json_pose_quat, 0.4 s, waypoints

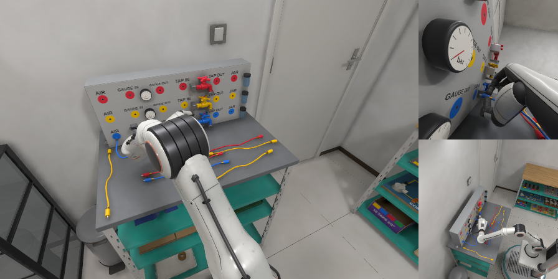R 768 -100 55, 47 -64 -61, -2 -69 72, 0, tips 27 51 154, 27 78 156, 9 64 89, -14 61 80, -31 59 73. Base. Head -23 38. Camera 21 123 586, 72 -31 -62, -40 -92 0
{"arm": {"position": [0.768, -0.100, 0.055], "rotation": [0.382, 0.892, 0.084, 0.225], "gripper": 0.000, "thumb": [0.027, 0.051, 0.154], "index": [0.027, 0.078, 0.156], "middle": [0.009, 0.064, 0.089], "ring": [-0.014, 0.061, 0.080], "little": [-0.031, 0.059, 0.073]}, "base": [0.000, 0.000, 0.000], "head": [-0.409, 0.672]}

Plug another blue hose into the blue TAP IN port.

{"arm": {"position": [0.768, -0.101, 0.053], "rotation": [0.380, 0.894, 0.087, 0.222], "thumb": [0.028, 0.056, 0.152], "index": [0.027, 0.074, 0.154], "middle": [0.009, 0.065, 0.088], "ring": [-0.014, 0.062, 0.079], "little": [-0.031, 0.059, 0.072]}}
